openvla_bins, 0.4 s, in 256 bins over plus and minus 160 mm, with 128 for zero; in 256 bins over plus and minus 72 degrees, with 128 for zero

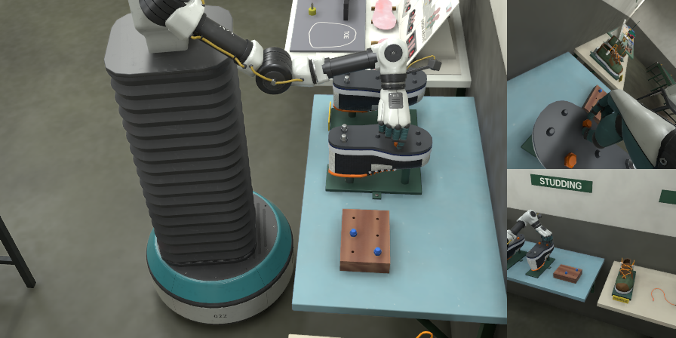R 368 -73 1675, 8 70 71, -4 71 -70, 9, tips 15 30 124, 17 63 125, 7 45 63, -10 42 56, -22 42 50. Base. Camera 1338, -8 -71 -70

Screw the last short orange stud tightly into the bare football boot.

128 128 127 121 72 73 39 128 126 128 126 131 128 127 127 135 128 127 134 128 127 132 128 128 128
